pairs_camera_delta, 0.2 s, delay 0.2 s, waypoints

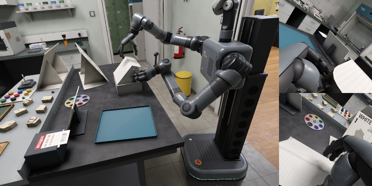R -67 -253 1047, 19 88 44, -97 23 -6, 73, tips 17 2 123, 28 91 125, 6 91 124, -17 91 121. L -31 -108 984, -94 19 27, 15 -49 86, 0, tips 17 -39 123, 24 -55 124, 6 -55 124, -14 -43 56. Base. Camera 500, -8 -87 -48

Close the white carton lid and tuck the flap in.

R: position x=-3 y=+10 z=-10 rotation rx=+3.3 ry=-2.0 rz=-3.2 grip=-1 thumb thumb_x=+0 thumb_y=+0 thumb_z=+0 index index_x=+0 index_y=+0 index_z=-1 middle middle_x=+0 middle_y=+0 middle_z=+0 ring ring_x=+0 ring_y=+0 ring_z=+0 | L: position x=-1 y=+1 z=+2 rotation rx=+0.0 ry=+0.7 rz=-0.2 thumb thumb_x=+3 thumb_y=-18 thumb_z=-7 index index_x=-1 index_y=+11 index_z=-4 middle middle_x=+0 middle_y=+7 middle_z=-3 ring ring_x=+0 ring_y=+0 ring_z=+0 | base forward=+0 left=+0 turn_left=+0.0
